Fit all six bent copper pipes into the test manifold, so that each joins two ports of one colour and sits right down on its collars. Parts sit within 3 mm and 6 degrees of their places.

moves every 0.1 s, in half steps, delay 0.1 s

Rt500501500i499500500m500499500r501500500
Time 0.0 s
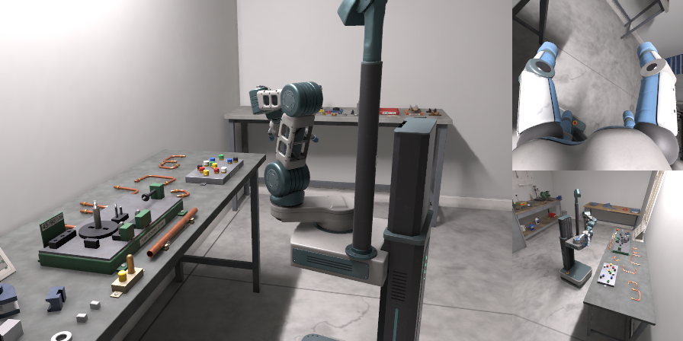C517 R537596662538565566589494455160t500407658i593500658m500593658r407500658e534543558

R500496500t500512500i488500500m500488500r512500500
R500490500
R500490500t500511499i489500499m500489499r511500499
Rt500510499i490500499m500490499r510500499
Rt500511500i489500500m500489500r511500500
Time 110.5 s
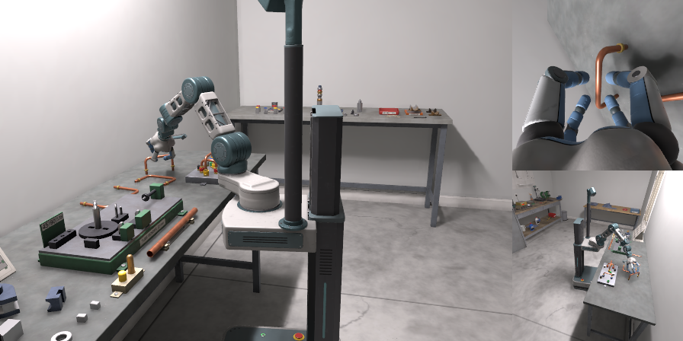C517 R383629740467571562461550423046t500468658i532500658m500532657r468500658e446545654

R495502509466500484500
R495506509468500485500
R495510511476500487500
R495512509485500492500
R498508504492500497500
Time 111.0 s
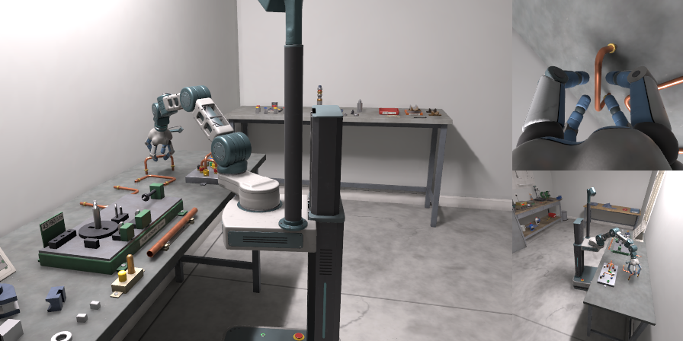C517 R382630742480590539467531411046t500467658i532500658m500532657r468500658e441555663

hold
hold
hold
Rt500506500i494500500m500495500r505500500
R500500500
Rt500506500i494500500m500495500r506500500
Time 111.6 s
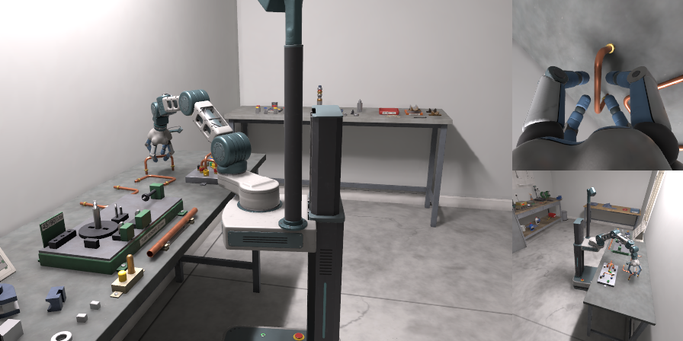C517 R382631742481591536468528410044t500469658i531500658m500532657r468500658e440558665

Rt500506500i494500500m500495500r506500500
Rt500506500i494500500m500495500r505500500
Rt500506500i494500500m500495500r506500500
Rt500506500i494500500m500495500r506500500
Rt500506500i494500500m500495500r506500500
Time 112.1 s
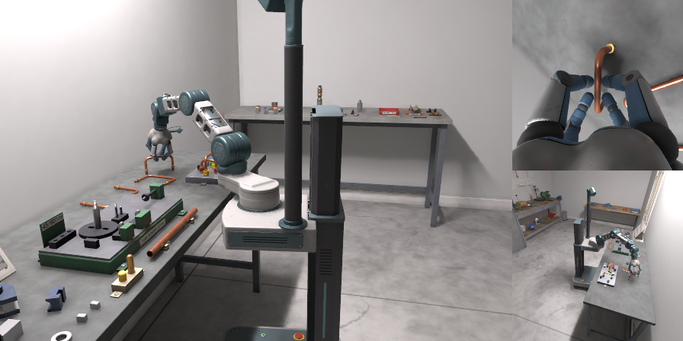C517 R382631742481591536467529410026t500479658i522500658m500524657r477500658e440558665

Rt500500499i499500500m500495500r506500500
Ri500500499m500498500r500500499
Rt500507497i491500496m500493497r508500496
Rt500512495i483500492m500487493r514500492
R500496500t500515494i479500489m500482490r519500490
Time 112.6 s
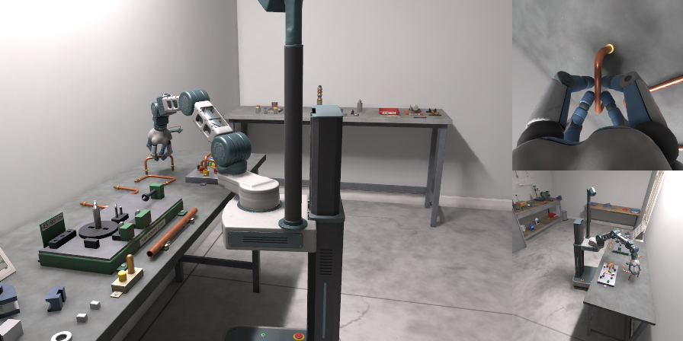C517 R382631742481591536467528410020t500481657i520500658m500520658r481500658e440558665

R500476500
R506454501
R523436504500492500500t500512494
R545426507500484500500
R578432514500474500500
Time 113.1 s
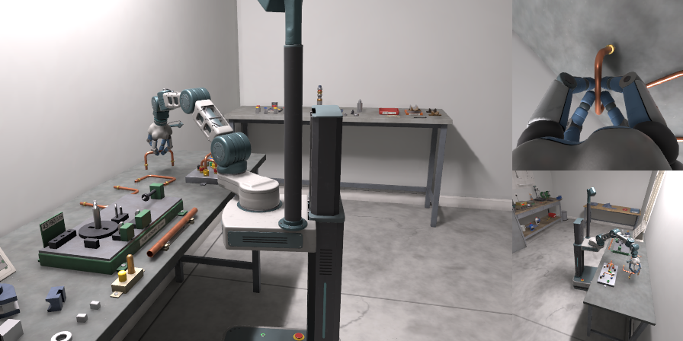C517 R384623742480591535470529409016t500483657i519500658m500519657r483500657e443555664

R602448517500464500500
R619464519498458500500
R625476518498454500500
R625486518498454500500
R623492519498454500500
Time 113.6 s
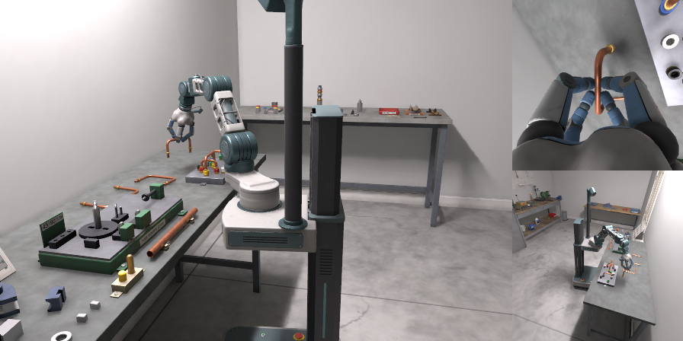C517 R410610747470591528501529404016t500483657i519500658m500519657r483500657e466545667

R619500519498456500500
R611504518498460502500
R596510516498464502500
R580516513500470500500
R557524508500478500500
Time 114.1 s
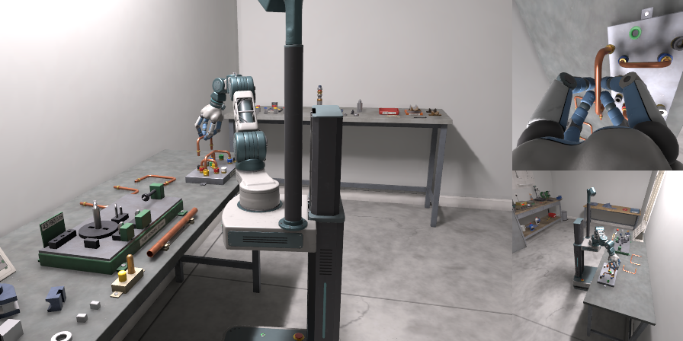C517 R440610751462591514536529411016t500483657i519500657m500519657r483500657e488548678

R534526502498486500500
R518518502
R508508501
hold
hold
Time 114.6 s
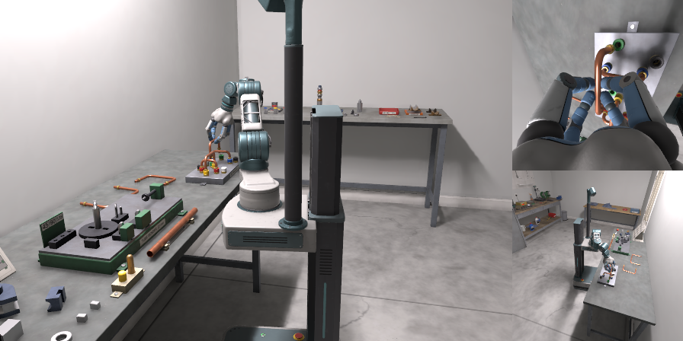C517 R449615753461592509546528416016t500483657i519500657m500519657r483500657e494552683

Ri481499490m501483491r516499492
R500500500500498500500i480499490m501483491r516499492
Ri480499490m501483491r516499492
R500500500i480499490m501483491r516499492
Ri481499490m501483491r516499492
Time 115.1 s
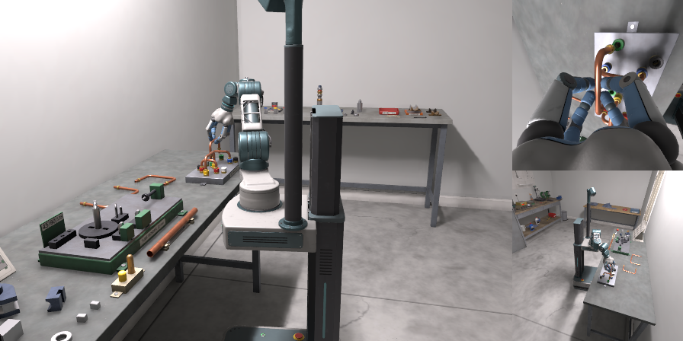C517 R449615753461592509547528416016t500483657i519500658m500519657r483500657e494553683

R506498501504504502500i480499490m501483491r516499492
R514500502506506501500i480499490m502483491r516499492
R512504501i480499490m502483491r516499492
R504510502i480499490m502483491r516499492
R500514500i480499489m502483490r516499491
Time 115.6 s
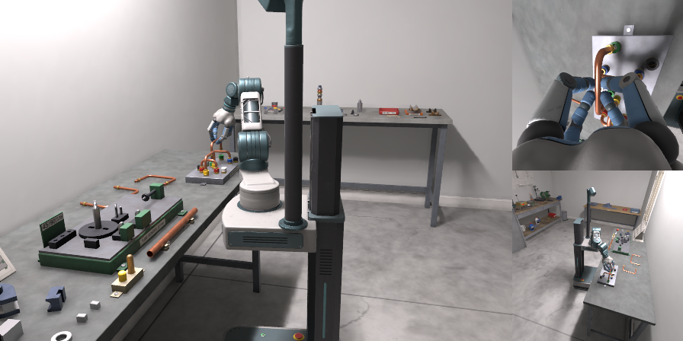C517 R451616753460591513544531416016t500483657i519500658m500519657r483500657e494549680

R500514498i480499489m502483490r516499491
R500510498i480499490m502483491r516499492
R500510500i480499489m502483491r516499492
R500506500i480499489m502483491r516499492
Ri480499489m502483491r516499492
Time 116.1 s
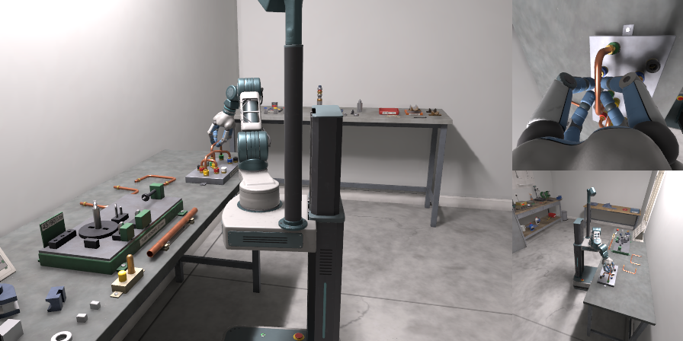C517 R451619753460591513544531416016t500483657i518500658m500519657r483500657e494549680

R500500500i480499489m502483491r516499492
Ri480499489m502483491r516499492
Ri480499489m502483491r516499492
R500508498i480499489m502483491r516499492
R500516500i480499489m502483491r516499492
R500518500i480499489m502483491r516499492
R500516500i480499489m502483491r516499492
